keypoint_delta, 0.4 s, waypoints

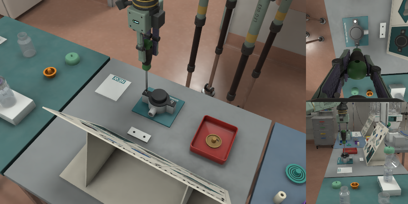R -9 515 602, 2 100 -1, -54 0 -84, 31. Camera 734, 1 77 63, 100 -2 0

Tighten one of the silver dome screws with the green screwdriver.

R500498500495500493506500508
